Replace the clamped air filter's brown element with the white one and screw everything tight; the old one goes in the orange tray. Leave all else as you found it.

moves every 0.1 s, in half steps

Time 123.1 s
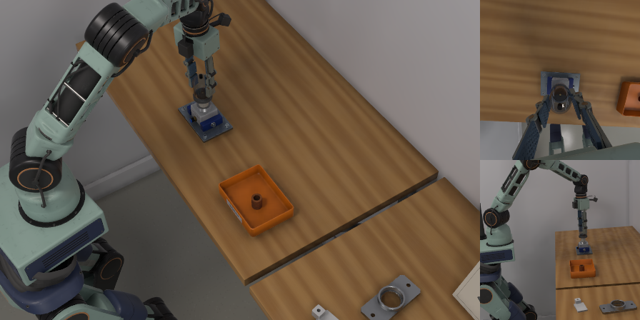C551 R465841590500600500576500435045e435734516

R500538500
R500526500
R499520498
R500514500
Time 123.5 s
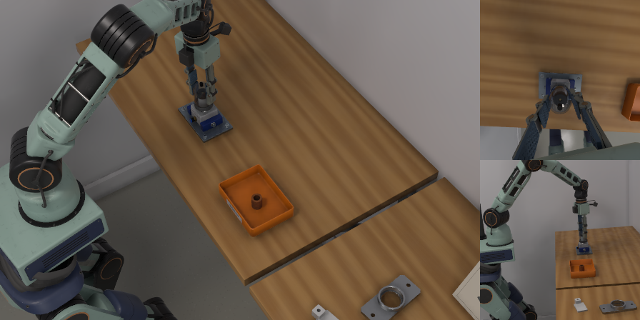C551 R465848590500600500576500435045e438736518

R500508500
R498504501500498500500
hold
hold
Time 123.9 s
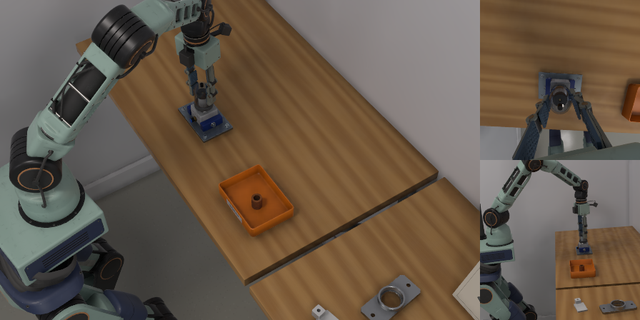C551 R465848590500600500577500436045e438736518

R498504501500528500500
R498504501500560500500
R498504501500586500500
R498504501500602500500
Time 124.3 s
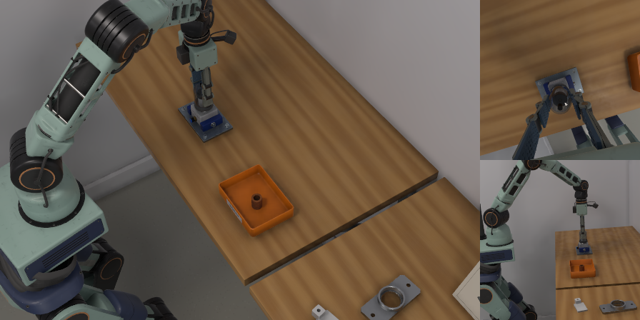C551 R465848590500600500537500407045e435735520

R498504501500608500500
R498504501500610500500
R498504501499610498500
R498504501499610498500
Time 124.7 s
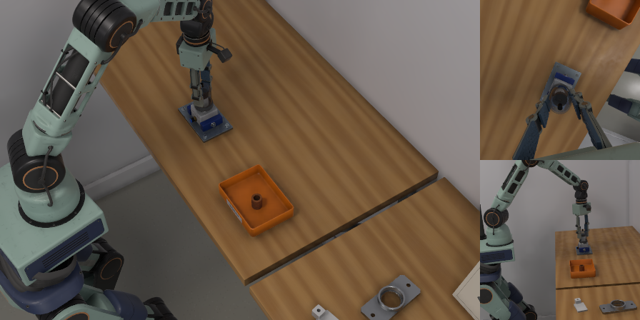C551 R465848590500600500466500406045e429732525

R498504501500612500500
R498504501500612500500
R498504501500610500500
R498504501500610500500
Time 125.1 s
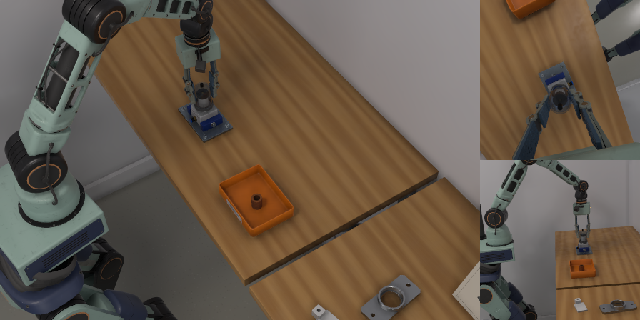C551 R465848590500600500404500472045e424730529

R498504501500610500500
R498504501499612498500
R498504501497612499500
R498504501500610500500
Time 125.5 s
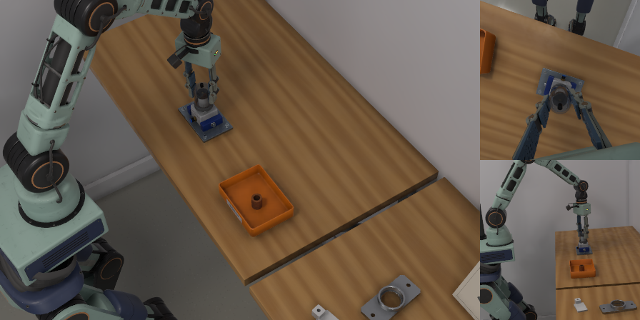C551 R465848590500600500415500553045e420730533

R498504501499608498500
R498504501499610498500
R498504501499610498500
R498504501497610499500
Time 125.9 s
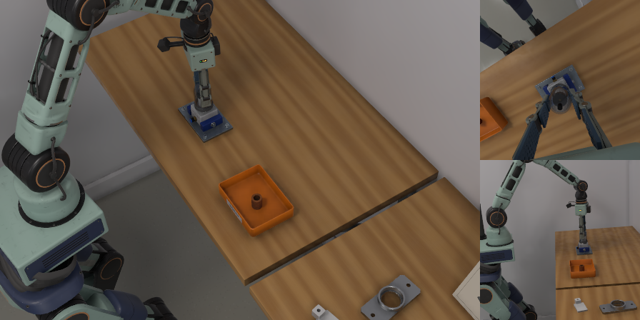C551 R465848590500600501481499598045e416729536

R498504501498610501500e488502515
R498504501497612499500
R498504501497610499500
R498504501498610501500
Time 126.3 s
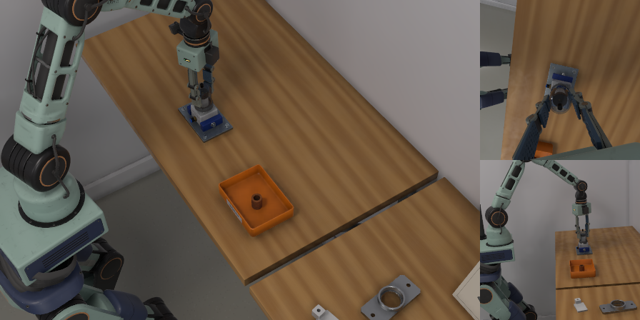C551 R465848590500600501551499586045e413729539

R498504501498612501500
R498502501498612501500
R498502501498610501500
R498502501498610501500
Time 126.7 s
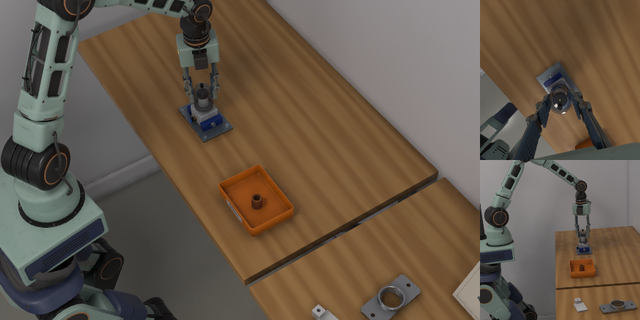C551 R465849590501600500600499508045e409730543

R498502501498610501500
R498502501498606501500
R498502501498592501500
R498502501500572500500
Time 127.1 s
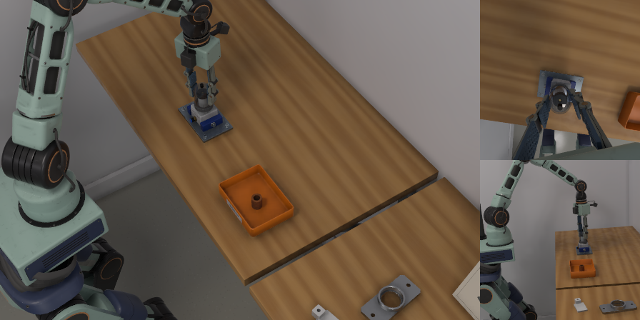C551 R465849590500600500579500439045e405731547

R498502501500540500500
hold
hold
R498502501500500500513
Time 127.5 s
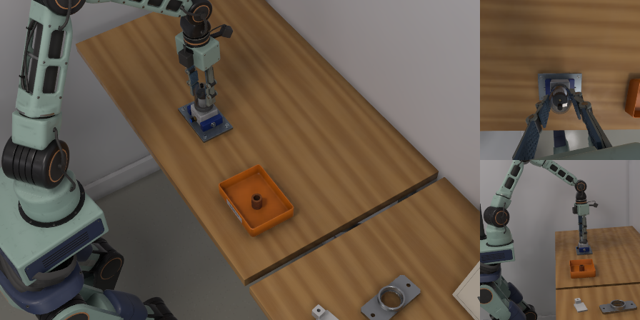C551 R465849590501600500572500431045e404731548

hold
hold
hold
R500500500500494500500
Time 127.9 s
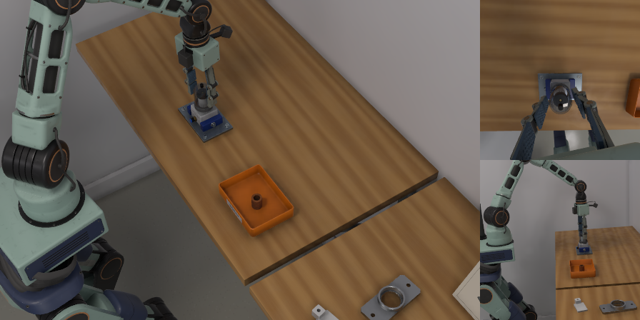C551 R465849590501600500572500430058e404731548

R500500500501472502500
R500500500501444502500
R502500499500416500500
R503500501500398500500
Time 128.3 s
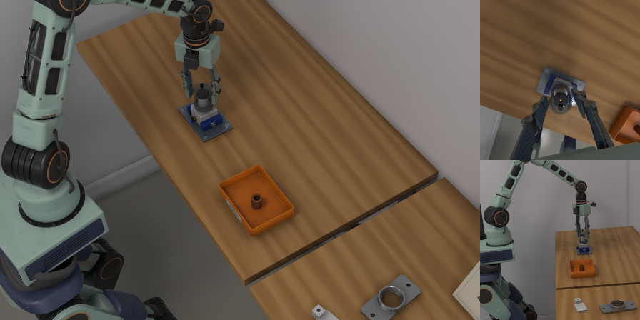C551 R465849590500600500596500473058e406731546

R501498502500392500500
R500500500500390500500
R499500498500392500500
R502500499501392502500
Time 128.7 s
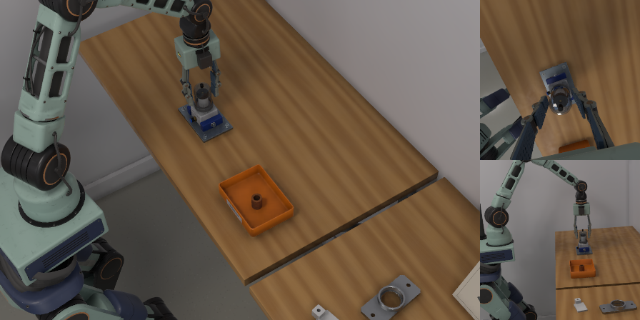C551 R465849590500600500584500553058e410730543

R502500499501390502500
R500500500500392500500
R498500501500392500500
R500500500501390502500
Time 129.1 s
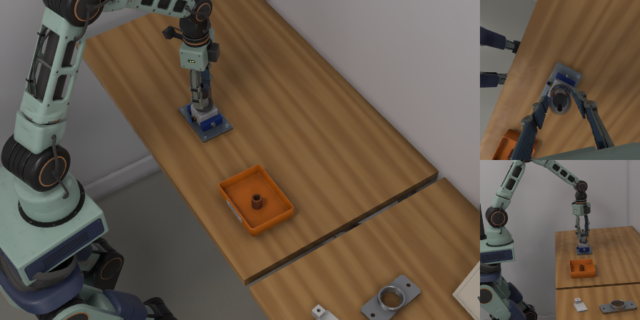C551 R465849590500600500517500598058e413729539

R502500499501392502500
R500500500500390500500e524500479
R500500500500390500500
R502500499500390500500
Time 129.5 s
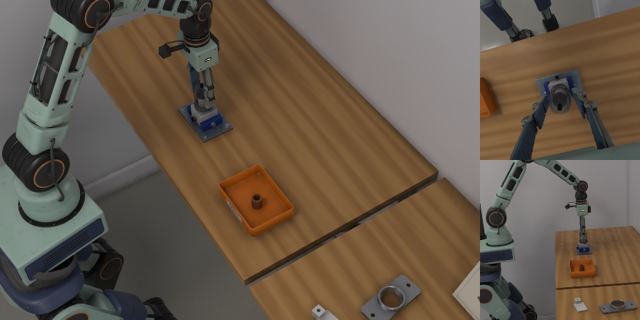C551 R465849590501600500438500579058e418729534

R500500500499392503500
R497500499499392503500
R500500500500390500500
R500500500502390499500
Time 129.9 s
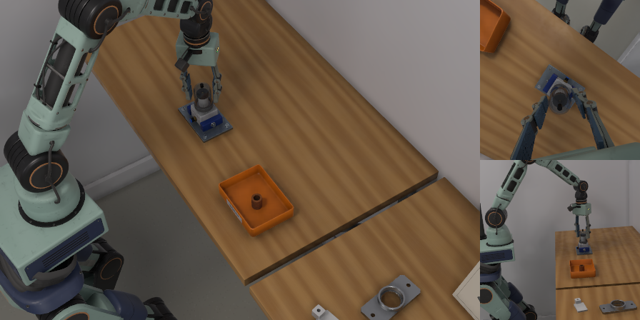C551 R465849590500600500401500517058e422730531

R500500500501392502500
R500500500501392502500
R500500500500392500500
R500500500500392500500
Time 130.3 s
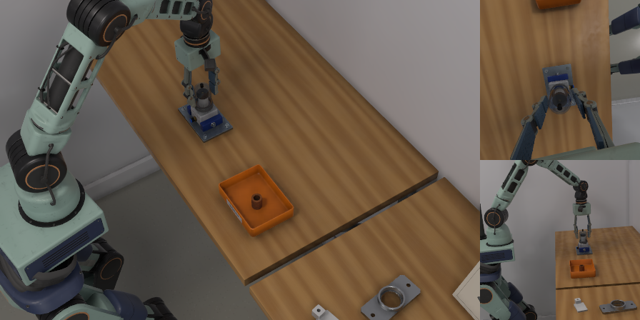C551 R465849590500600500428500431058e426731527

R500500500500394500500
R502502499500392500500
R500502500500390500500
R500500500501390502500
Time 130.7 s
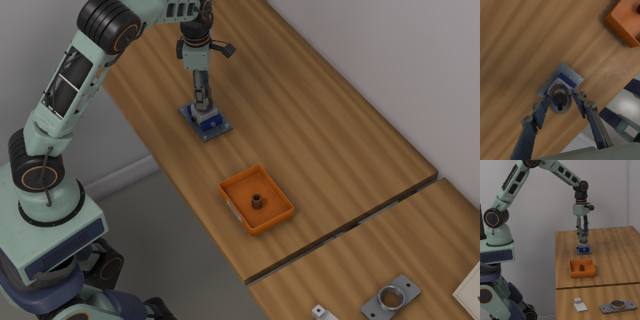C551 R465849590500600500502500400058e431733523

R500500500499390503500
R502500499500394500500
R500500500500410500500
R500500500500430500500
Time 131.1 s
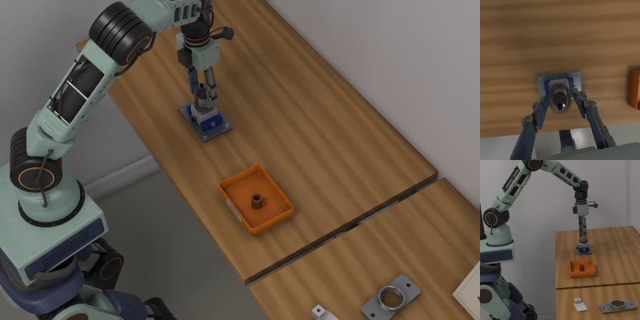C551 R465849590500600500569500428058e437736519

R501500502500462500500
R500500500500488500500
hold
R500500500500500500460
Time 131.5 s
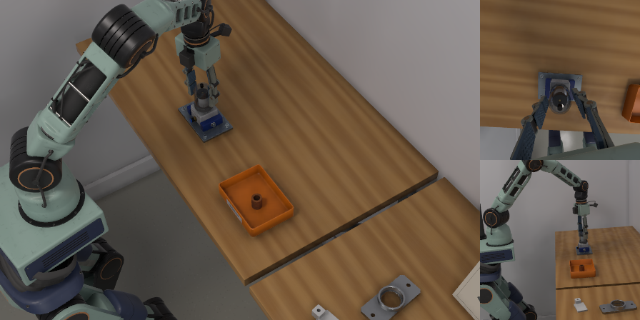C551 R465849590500600500577500436058e438736518

R500500500501502502460
R500500500501502502460
R500500500500500500460
R500500500500500500490
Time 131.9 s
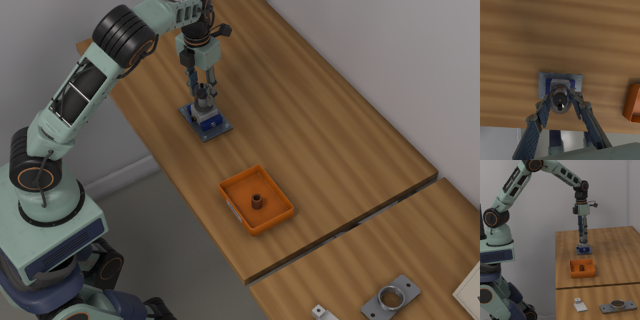C551 R465849590500600500577500436045e438737518

R500500500500500500490
R500500500500504500490
R500500500500528500500
R500500500499558498500
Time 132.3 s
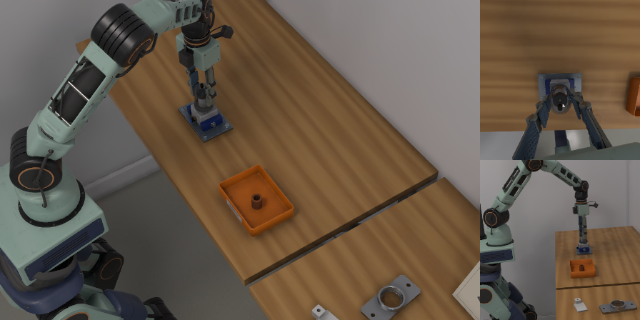C551 R465849590500600500566500425044e438736518

R500500500499584498500
R500500500499600498500
R500500500499606498500
R500500500499608498500
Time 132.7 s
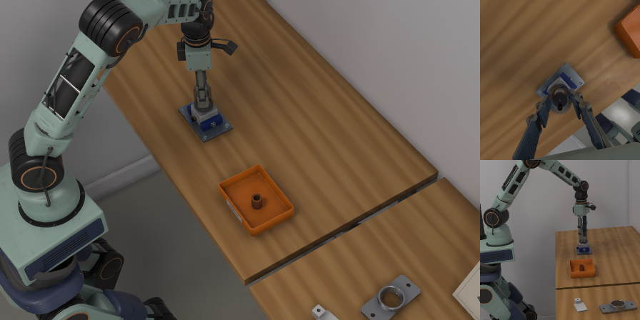C551 R465849590500600501496501400044e432733522

R500500500499608498500
R500500500499610498500
R500500500497608499500
R500500500497608499500
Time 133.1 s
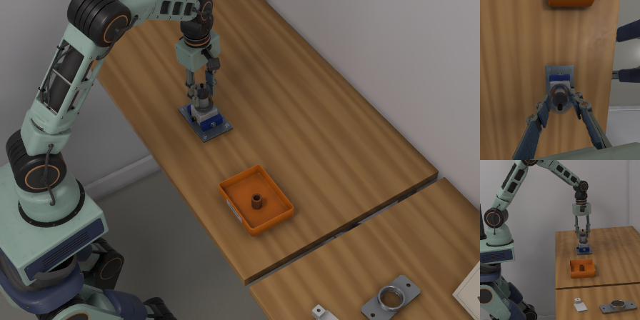C551 R465849590500600501423501436044e427731527

R500500500497608499500
R500500500498610501500
R500500500500608500500
R500500500498610501500
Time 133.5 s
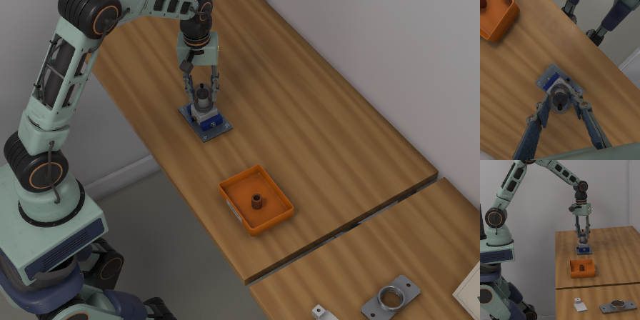C551 R465849590500600500401500514044e422730531

R500500500498610501500
R500500500500610500500
R500500500500608500500e488498511
R500500500500608500500
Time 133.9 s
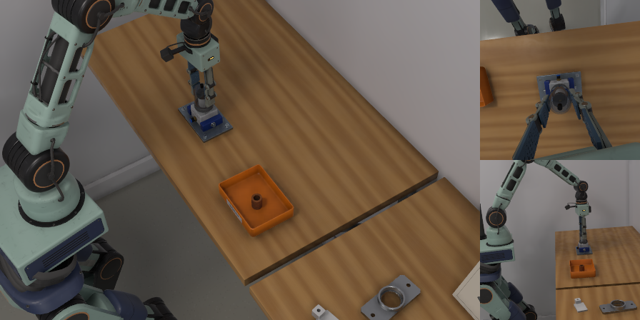C551 R465849590500600500444500583044e419729534

R500500500499608498500
R500500500499610498500
R500500500499608498500
R500500500497608499500
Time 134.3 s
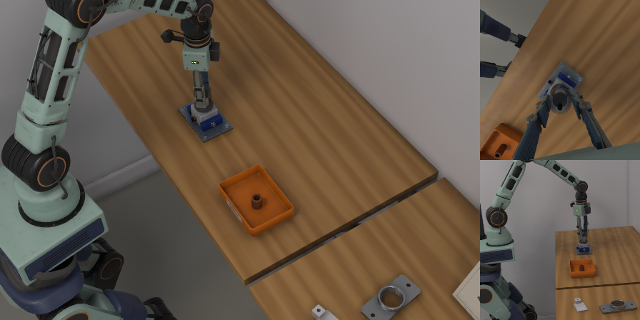C551 R465849590500600501524499597044e415729538

R500500500497610499500
R498500501497608499500
R498500501497608499500
R498500501498608501500
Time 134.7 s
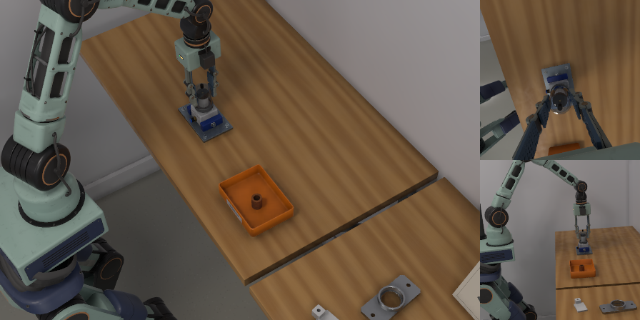C551 R465849590500600500588499548044e411729542

R500500500498608501500
R500500500498608501500
R498500501498610501500
R498500501498608501500
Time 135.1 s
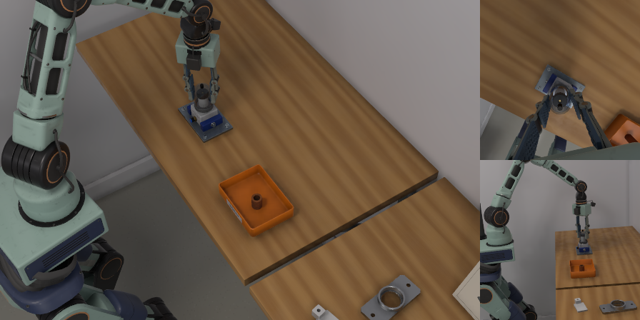C551 R465849590500600500597500477044e407730546

R498500501498592501500
R500500500500570500500
R500500500500538500500
R500500500500512500500
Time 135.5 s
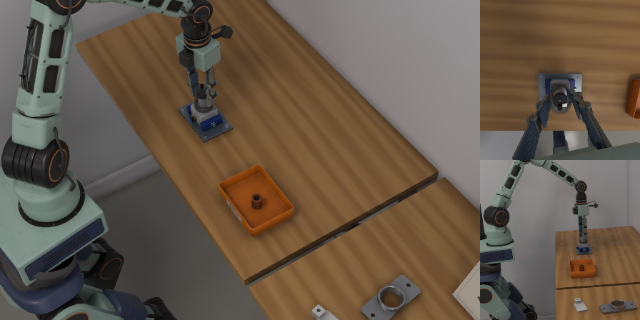C551 R465849590500600500572500431044e404731549

hold
hold
R500500500500500500513
hold
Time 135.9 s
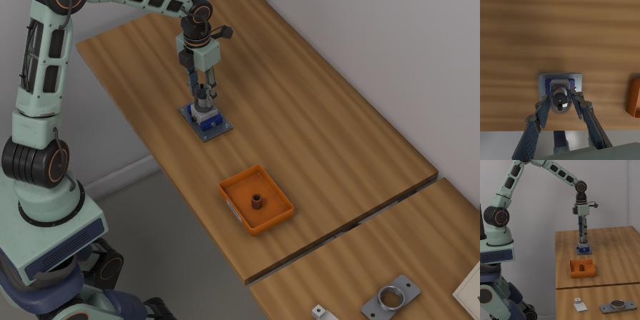C551 R465849590500600500572500430053e404731549

hold
hold
R500500500500484500500
R500500500500458500500
